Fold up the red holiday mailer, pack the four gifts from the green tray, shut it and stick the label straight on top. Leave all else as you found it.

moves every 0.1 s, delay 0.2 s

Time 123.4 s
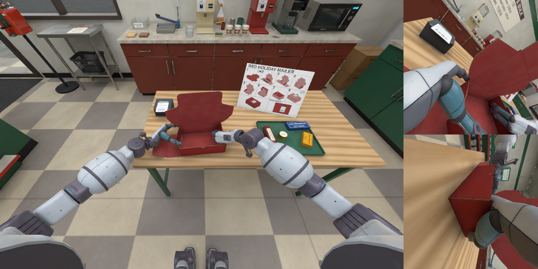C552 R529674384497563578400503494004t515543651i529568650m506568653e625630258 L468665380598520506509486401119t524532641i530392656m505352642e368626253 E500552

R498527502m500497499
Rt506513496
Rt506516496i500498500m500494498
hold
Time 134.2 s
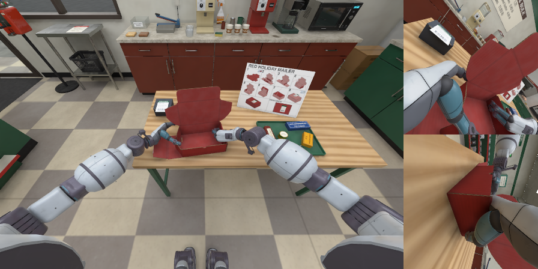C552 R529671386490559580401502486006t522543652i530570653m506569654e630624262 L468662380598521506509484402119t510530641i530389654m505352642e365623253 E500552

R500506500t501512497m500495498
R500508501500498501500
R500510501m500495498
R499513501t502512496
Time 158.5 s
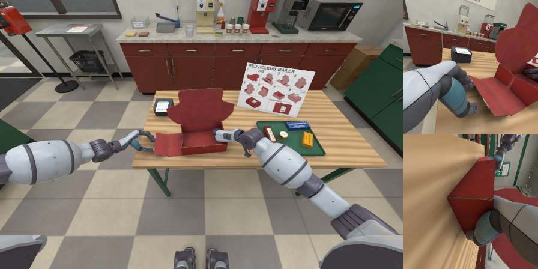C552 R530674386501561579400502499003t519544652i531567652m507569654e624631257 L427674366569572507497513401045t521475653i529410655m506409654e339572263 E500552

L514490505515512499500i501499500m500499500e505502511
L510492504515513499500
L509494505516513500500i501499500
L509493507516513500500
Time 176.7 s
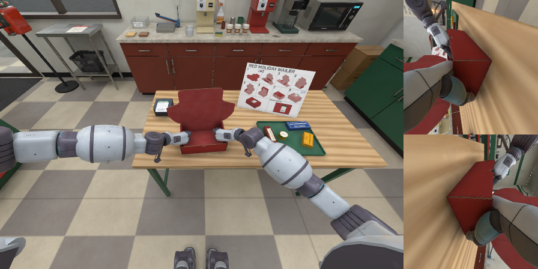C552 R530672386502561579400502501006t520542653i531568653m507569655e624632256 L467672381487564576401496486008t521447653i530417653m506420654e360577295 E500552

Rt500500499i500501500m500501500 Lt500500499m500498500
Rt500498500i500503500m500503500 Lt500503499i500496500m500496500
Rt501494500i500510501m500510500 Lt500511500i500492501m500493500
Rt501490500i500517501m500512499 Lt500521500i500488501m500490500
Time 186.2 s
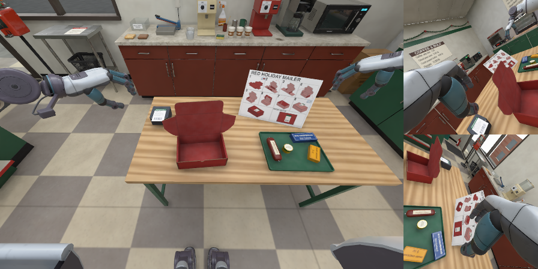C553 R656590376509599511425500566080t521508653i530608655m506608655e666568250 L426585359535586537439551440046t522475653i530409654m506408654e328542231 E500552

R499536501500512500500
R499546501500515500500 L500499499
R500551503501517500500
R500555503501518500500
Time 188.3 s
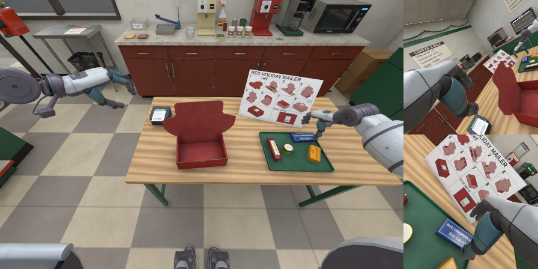C552 R656659379514599501491500600090t521502653i530613655m506612655e661590240 L426585359535586537439551440046t522475653i530409654m506408654e328542231 E500552

R498528503501501500500t500503500i500496500m500495500
R499524503t500503500i500496500m500496500
R500518506t500498500i500500499m500499500
R499511509t501508500i500494500m500498500
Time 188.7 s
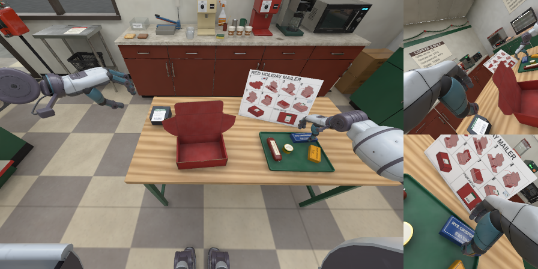C553 R655669380514599501493500600074t521510654i530605655m506605655e658595241 L426584359535586537439551440046t522475653i530409654m506408654e328542231 E500552

R499508508t501510500i500494500
R500509503t501512499i500493500m500496499
Rt500513499i500493499m500495499
R500503501t499499500i500504500m500500499
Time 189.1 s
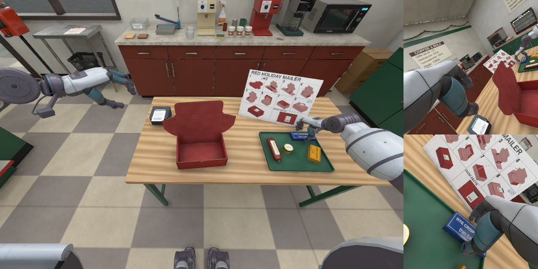C553 R655673382514599501493500600066t522514654i530598655m506603655e656598244 L426584359535586537439551440046t522475653i530409654m506408654e328542231 E500552

Rt499496500i500506500m500502500
Ri500507501
Rt500497500i500503500m500501501
Rt500501500i500495500m500496501
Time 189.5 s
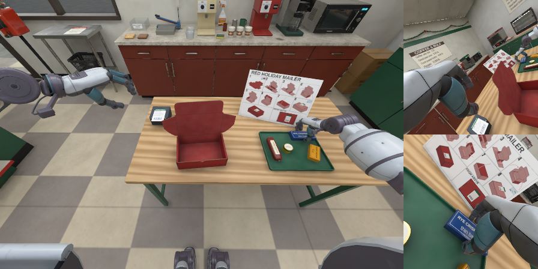C553 R655674382514599502493499600069t521513653i530602655m506602654e656598244 L426584359535586537439551440046t522475653i530409654m506408654e328542231 E500552

Ri500495500
Rt500501500i500495500m500495500
Ri500495500m500494500
Ri500495500m500494500
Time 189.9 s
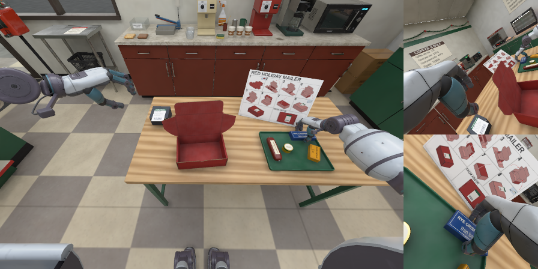C552 R655674383514599502493499600065t521513653i530598655m506599655e656598244 L426584359535586537439551440046t522475653i530409654m506408654e328542231 E500552

Ri500495500m500495500
Ri500499500m500494500
Rm500494500
Rt500502500i500498500m500499500
Rt500506500i500496500m500499499
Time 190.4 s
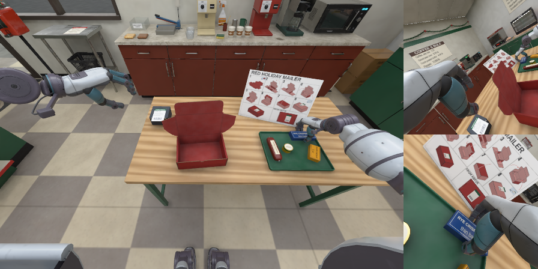C553 R655674383514599502493499600059t521513653i530594655m506592655e656598244 L426584359535586537439551440046t522475653i530409654m506408654e328542231 E500552

Rt501510499i500494499m500498498
Rt501510500i500493499m500496499
Rt501511500i500492499m500495499
Rt500510499
Rt500510499i500492499m500495499
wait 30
Rt499510499
hold
hold
hold
hold
hold
Rt500510499
R500496500
R500490500
R500478500
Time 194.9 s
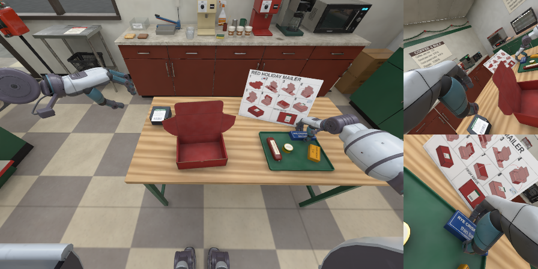C553 R655674383514599502493499600057t521516653i530593655m506592655e656598244 L426584359535586537439551440046t522475653i530409654m506408654e328542231 E500552

R500467500i500493499
R500465501499500500500t500511499i500494499m500495499
R500471501
R499484500
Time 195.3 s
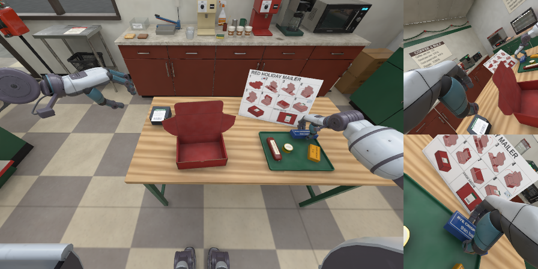C553 R655664383514599502493499600052t521517653i530590654m506589654e659593243 L426584359535586537439551440046t522475653i530409654m506408654e328542231 E500552

R500493500
hold
hold
hold
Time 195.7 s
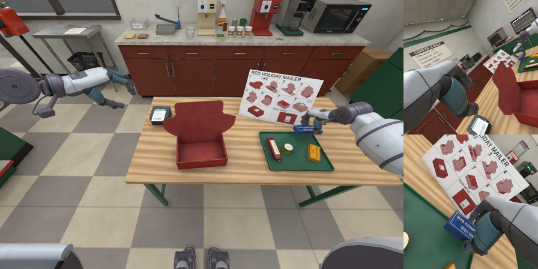C553 R655658383514599501493500600052t521517653i530590654m505589654e660591243 L426584359535586537439551440046t522475653i530409654m506408654e328542231 E500552

R494499498500498500500
R486498495500496500500
R472497490500492500500
R460495485500488500500
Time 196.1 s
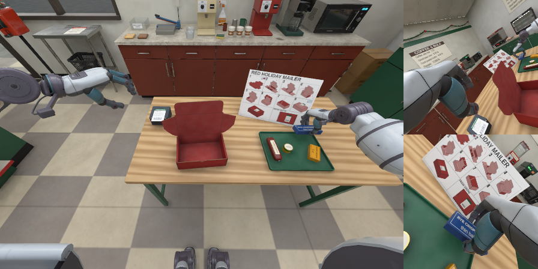C553 R653658382514599501490500600052t521517653i530590654m505589654e660591243 L426584359535586537439551440046t522475653i530409654m506408654e328542231 E500552

R451494482500485501500
R447493481499484501500
R445493481499484501500
R444493480499484500500
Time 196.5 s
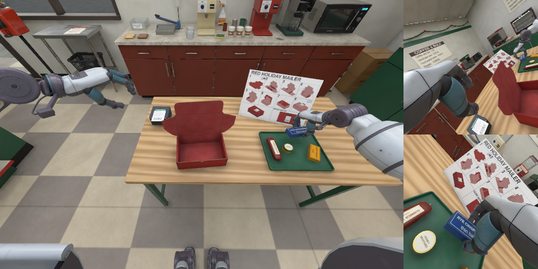C552 R635656376514599504472500596052t521517653i530590654m505589654e662588239 L426584359535586537439551440046t522475653i530409654m506408654e328542231 E500552

R445494480500484501500
R445493480500484501500
R445493480499484501500
R445493481499483501500
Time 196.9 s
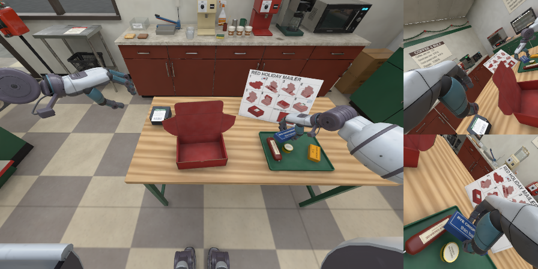C553 R613653368513599507452500588052t521517653i530590654m505589654e663587237 L426584359535586537439551440046t522475653i530409654m506408654e328542231 E500552

R445494481499483501500
R445493481500484501500
R444493481500484501500
R444494481499484501500
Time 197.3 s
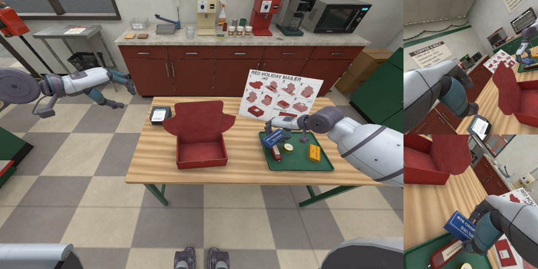C553 R591650360511599509433500575052t521517653i530590654m505589654e661589239 L426584359535586537439551440046t522475653i530409654m506408654e328542231 E500552

R444494483499484500500
R444495485499484500500
R444496488500484501500
R443497490499485501500
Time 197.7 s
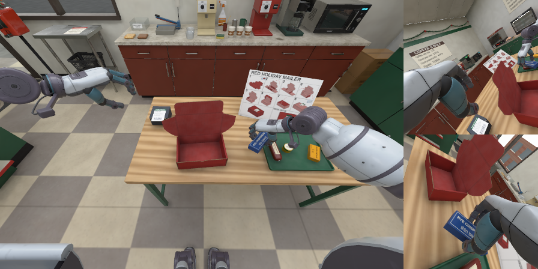C552 R568648353509599511419501558052t521517653i530590654m505589654e657596246 L426584359534586537438551440046t522475653i530409654m506408654e328542231 E500552

R442498492499485500500
R442499495500485500500
R443500498500486501500
R442501499499486501500
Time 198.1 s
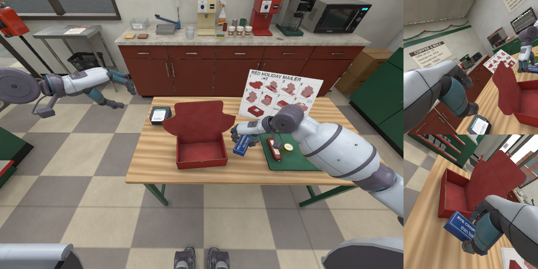C552 R545647350506599513408501539052t521517653i530590654m505589654e647607257 L426584359534586537438551440046t522475653i530409654m506408654e328542231 E500552

R442500500499486500500
R442500500500486500500
R442500501500486501500
R442501501500486501500
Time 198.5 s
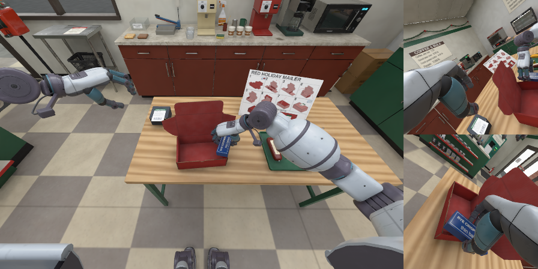C553 R522647349503599513402501521052t521517653i530590654m505589654e632616271 L426584359534586537438551440046t522475653i530409654m506408654e328542231 E500552

R442500500500486500500
R443502500500486500500
R448510500500487501500
R456521500500489501500
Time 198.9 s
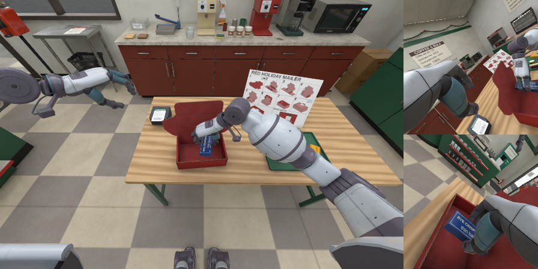C553 R499647350501599513400500501052t521517653i530590654m505589654e615621285 L426584359534586537438551440046t522475653i530409654m506408654e328542231 E500552

R473532500500494500500
R490538500t501511500
R501540500
R502537499
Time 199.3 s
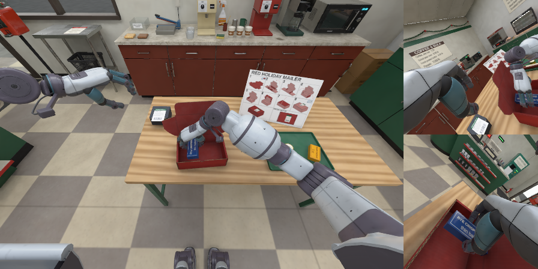C553 R486659350500599513400501491052t521517653i530590654m505589654e605625289 L426584359535586537439551440046t522475653i530409654m506408654e328542231 E500552

R500529499
R500522500
R500515501
R500511500
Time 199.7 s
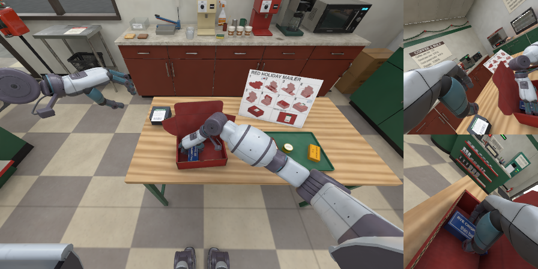C553 R486671350499599513400500491052t521517654i530590654m505589654e604629285 L426584359535586537439551440046t522475653i530409654m506408654e328542231 E500552

R500506499
hold
hold
R500502500
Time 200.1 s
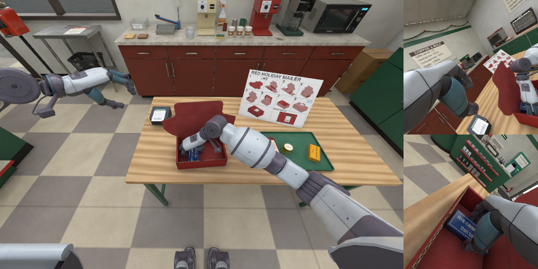C552 R486674350499599514400500491051t521517654i530589654m505588654e604629284 L426584359535586537439551440046t522475653i530409654m506408654e328542231 E500552

hold
Rt501506500i500498500m500498500
Rt499500500i500499500m500499500
R500501500t500499500i500501500m500501500
R500499500
R500491500t500499500i500502500m500502500
R500479500i500502500
R500464501t500495500i500506500m500506500
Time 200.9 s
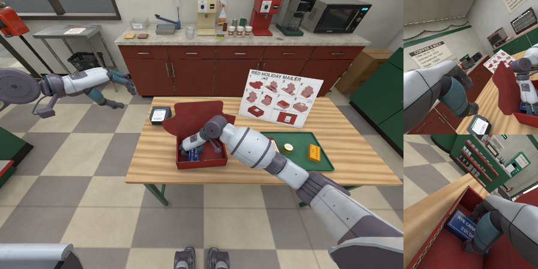C553 R486673349499599513400500491055t521515654i530590654m505589654e604629284 L426584359535586537439551440046t522475653i530409654m506408654e328542231 E500552

R500452500t500494499i500511500m500513500
R507449500t501493499i500512500m500514500
R519452500500502500500t501497500i500509500
R536466500499503500500t501500500
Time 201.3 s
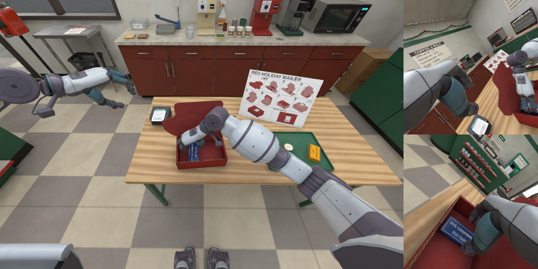C553 R487656350499599514400500491071t521509653i530601654m505601654e606624289 L426584359535586537439551440046t522475653i530409654m506408654e328542231 E500552

R550482500499505500500t500502500
R558495500499506500500t500502500
R560500499500506500500t500502500
R559500499500505500500
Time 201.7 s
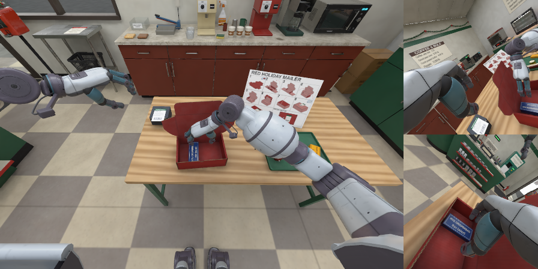C553 R505646350500599514400500498075t522509653i530605654m505605654e620618284 L426584359535586537439551440046t522475653i530409654m506408654e328542231 E500552

R558500500500505500500
R558499500499506500500
R559499500500506499500
R559500499500506499500
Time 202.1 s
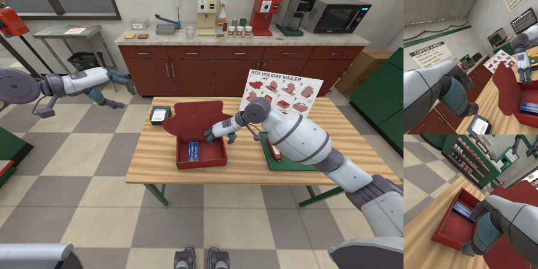C553 R528646350500599514400499505074t522510653i530605654m505605654e637611271 L426584359535586537439551440046t522475653i530409654m506408654e328542231 E500552

R559500500500506500500
R559500500499506500500
R559502500499505499500
R558504499500505499500
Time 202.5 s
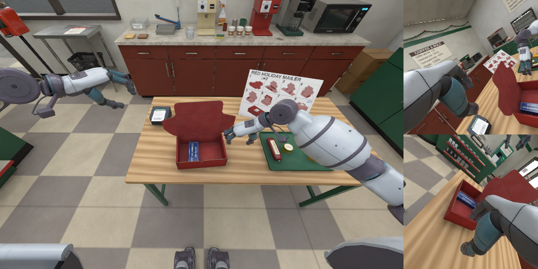C552 R552646350501599514401499514074t522511653i530605654m505605654e650601258 L426584359535586537439551440046t522475653i530409654m506408654e328542231 E500552

R558505499500506500500
R558505499500506500500
R558505500500506500500
R559506500500506499500
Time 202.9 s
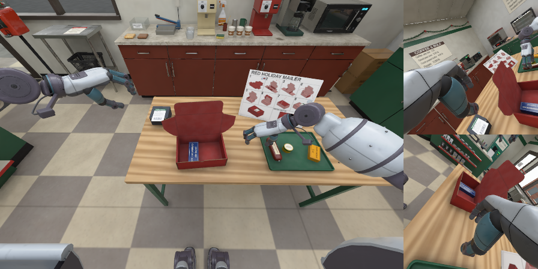C553 R575648349502599513402499521074t522511653i530605654m505605654e660589246 L426584359535586537439551440046t522475653i530409654m506408654e328542231 E500552

R559506500500506499500
R558506499500505499500
R558506499500505500500
R558506499500506500500
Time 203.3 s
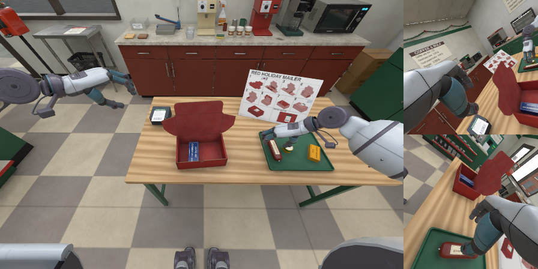C553 R599650349504599513404500529074t522511653i530605654m505605654e667577237 L426584359535586537439551440046t522475653i530409654m506408654e328542231 E500552

R558506499500506500500
R558507499500506499500
R558506500500506499500
R558506500500506499500
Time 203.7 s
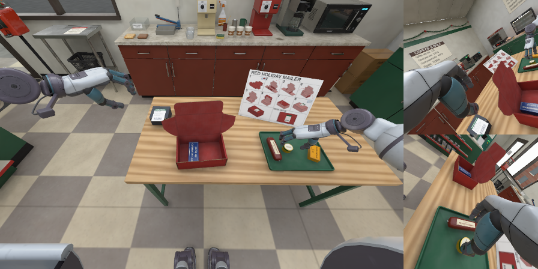C552 R623653349504599513407499536074t522511653i530605654m505605654e670567231 L426584359535586537439551440046t522475653i530409654m506408654e328542231 E500552

R558506500500506500500
R556506499500505500500
R553506499500505499500
R543505499500504499500
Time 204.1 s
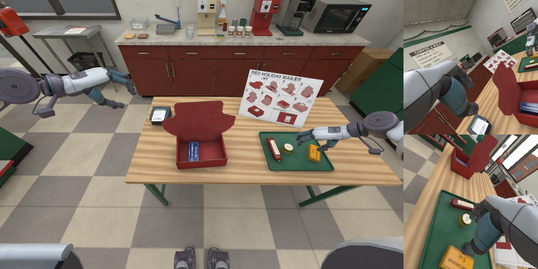C553 R646655348505599513410499544074t522511653i530605654m505605654e671563229 L426584359535586537439551440046t522475653i530409654m506408654e328542231 E500552

R530503500499503499500
R516502500499502499500
hold
R501500500
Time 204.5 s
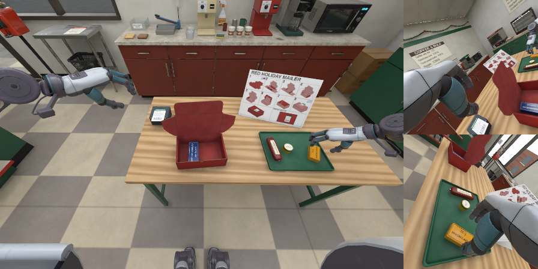C553 R659657348506599512412500548074t522511653i530605654m505605654e670565229 L426584359535586537439551440046t522475653i530409654m506408654e328542231 E500552

hold
hold
R499505501t500502500i500498500m501498500e500500503 L500500500
R498512502501500500500t500505500i500495500m501496500e498508503
R498522504t500504500i500497500m500499500e495520503
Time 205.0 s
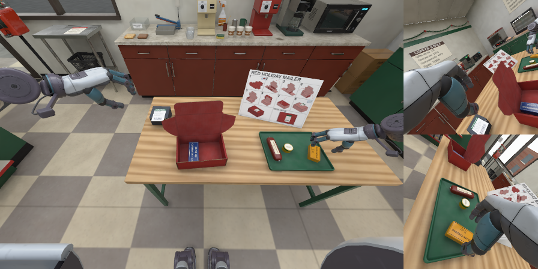C552 R660657348507599512412500548074t522511653i530605654m505605654e671564229 L426584359535586537439551440046t522475653i530409654m506408654e328542231 E500552

R498529504t500501500m500499500e493528504
R498533502t499500500i500499500e493527505
R499527502t500504500i500497500m500498500
R500518501t500501500i500499500m500499500
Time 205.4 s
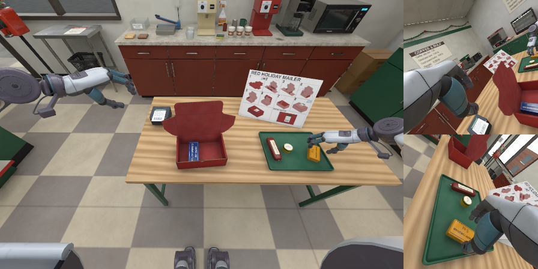C552 R659666350506599512412500548068t522514653i530601654m506603654e668574231 L426585359535586537439551440046t522475653i530409654m506408654e328542231 E500552

R500513499t500502500i500499500
R500507500i500501500m500499500
hold
hold
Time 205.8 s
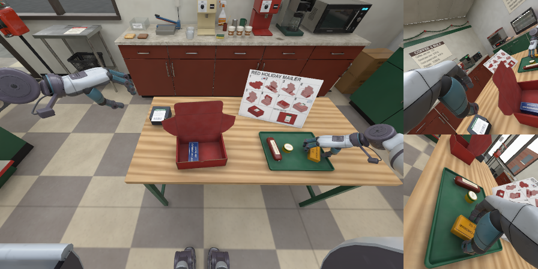C553 R659673350506599512412500548064t522516653i530600654m506601654e667578231 L426584359535586537439551440046t522475653i530409654m506408654e328542231 E500552

hold
Rt500501500i500498500m500498500
Rt500505500i500495500m500495500
hold
Ri500495500m500495500
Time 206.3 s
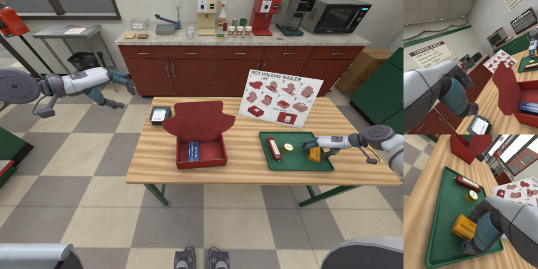C553 R659674350507599512412500548061t522517653i530598654m506599654e667578232 L426584359535586537439551440046t522475653i530409654m506408654e328542231 E500552

Rt500504500i500495500m500495500
Rm500495500
Rt500504500i500496500m500495500
Rt500499500i500496500m500501500
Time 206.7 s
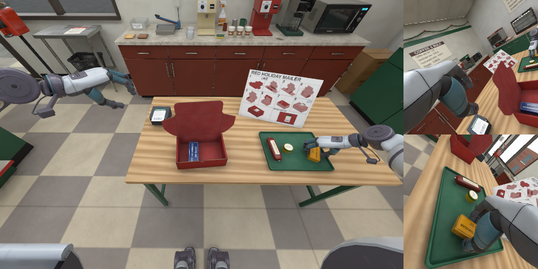C553 R659674350507599512412500548051t522522653i530592654m506593654e667578231 L426584359535586537439551440046t522475653i530409654m506408654e328542231 E500552

Rt500502500i500499500m500499500
Rt500506499i500498499
Rt500511498i500496499m500497499
hold
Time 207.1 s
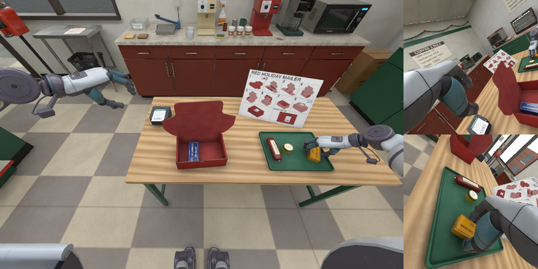C553 R659674350507599512412500548050t522521653i530591654m506592655e667578232 L426584359535586537439551440046t522475653i530409654m506408654e328542231 E500552

Ri500494500m500496499
hold
R500498500
R500493499t501509499
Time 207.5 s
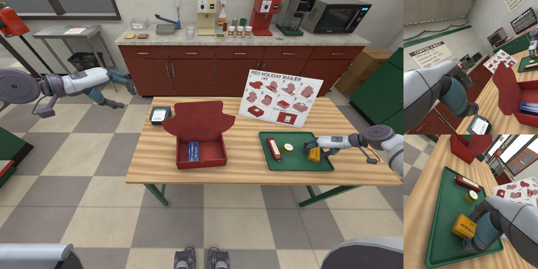C553 R659674350507599512412500548048t521523653i530591655m506592654e667578232 L426584359535586537439551440046t522475653i530409654m506408654e328542231 E500552

R500485500
R500473500
R500464500
R500466499
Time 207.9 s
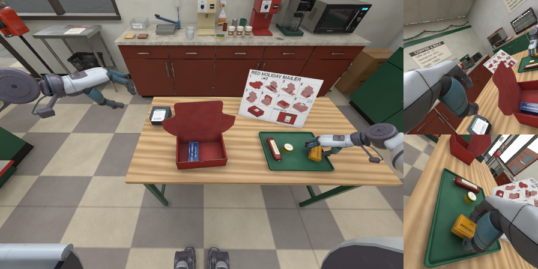C553 R658668350507599512412500548048t522523653i530591655m506592654e668574231 L426584359535586537439551440046t522475653i530409654m506408654e328542231 E500552

R500477499
R500490499
R501496501
hold
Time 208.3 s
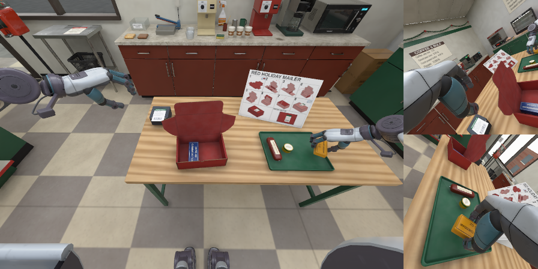C552 R659658350507599513412500548048t522523653i530591655m506592654e670567229 L426584359535586537439551440046t522475653i530409654m506408654e328542231 E500552

hold
hold
R493498500500499500500
R485497500500498500500
R470496500500496500500
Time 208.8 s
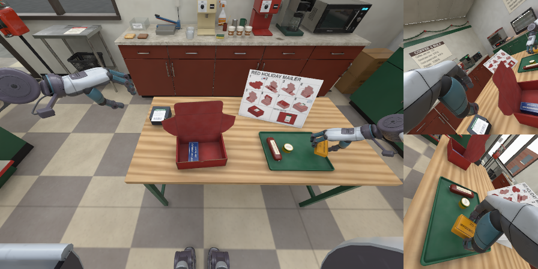C553 R659658350507599512412500548048t522523653i530591655m506592654e670567229 L426584359535586537439551440046t522475653i530409654m506408654e328542231 E500552

R458495499500495500500
R448494499500494500500e500498503
R444493499500493500500e499502505
R442493500500493500500e498507505
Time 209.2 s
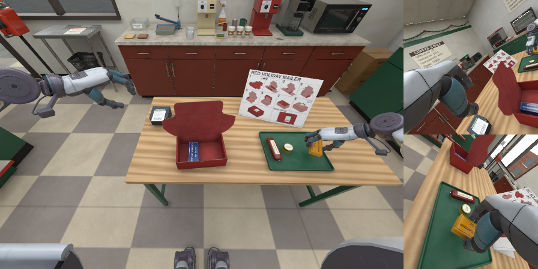C553 R646657349506599513410500543048t522523653i530591655m506592654e670566230 L426584359535586537438551440046t522475653i530409654m506408654e328542231 E500552

R442494499500493501500
R442493500500493501500
R443492500500493501500
R442494499500493500500
